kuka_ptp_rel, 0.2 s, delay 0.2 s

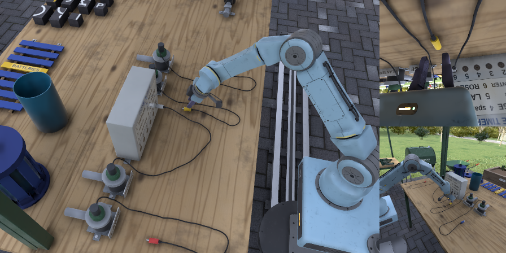R joints 35 47 18 92 -9 25 -35, 653 -215 55, 40 4 -92, -11 99 0, 28. Torso joints 524. Camera 502 574 1018, 11 -57 -81, -98 -22 2

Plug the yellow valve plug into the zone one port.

PTP_REL {A1 0.21, A2 1.70, A3 0.15, A4 -0.13, A5 0.01, A6 -1.60, A7 -0.27}
